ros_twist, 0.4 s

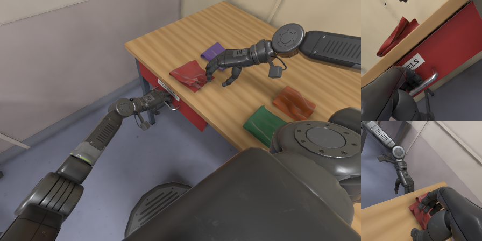R 349 -400 881, 13 12 -98, 75 64 18, 41, tips 14 19 124, 21 75 125, 4 75 126, -13 76 122, -28 78 109. L 474 -242 681, 6 -41 -91, -13 90 -42, 56, tips 15 -11 124, 21 -82 125, 4 -82 125, -13 -83 122, -27 -85 110. Base. Head -34 54. Camera 109 -45 1282, 38 -33 -87, -56 -83 7

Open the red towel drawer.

right_twist: {linear: {x: 0.000, y: 0.000, z: 0.000}, angular: {x: 0.00, y: 0.00, z: 0.00}}
right_gripper: {position: 0.041}
right_thumb: {thumb_x: 0.000, thumb_y: 0.000, thumb_z: 0.000}
right_index: {index_x: 0.000, index_y: 0.000, index_z: 0.000}
right_middle: {middle_x: 0.000, middle_y: 0.000, middle_z: 0.000}
right_ring: {ring_x: 0.000, ring_y: 0.000, ring_z: 0.000}
right_little: {little_x: 0.000, little_y: 0.000, little_z: 0.000}
left_twist: {linear: {x: 0.001, y: -0.001, z: -0.021}, angular: {x: 0.00, y: 0.00, z: 0.00}}
left_gripper: {position: 0.056}
left_thumb: {thumb_x: 0.000, thumb_y: 0.000, thumb_z: 0.000}
left_index: {index_x: 0.000, index_y: 0.000, index_z: 0.000}
left_middle: {middle_x: 0.000, middle_y: 0.000, middle_z: 0.000}
left_ring: {ring_x: 0.000, ring_y: 0.000, ring_z: 0.000}
left_little: {little_x: 0.000, little_y: 0.000, little_z: 0.000}
cmd_vel: {linear: {x: 0.000, y: 0.000}, angular: {z: 0.000}}
head: {pan: 0.00, tilt: 0.00}
